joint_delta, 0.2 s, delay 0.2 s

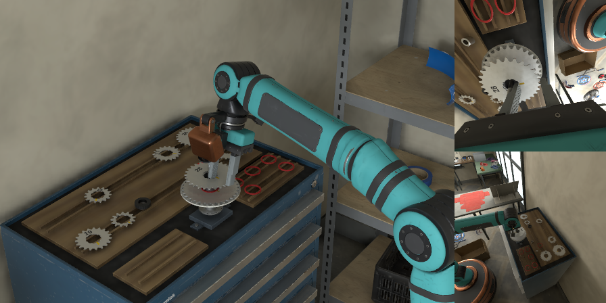R joints 36 6 80 15 97 -101, 612 -325 133, 10 24 -96, -92 40 0, 40. Camera 216 1048 1073, 23 -82 -52, -96 -26 -1

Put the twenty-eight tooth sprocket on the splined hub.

R499501500498499501515
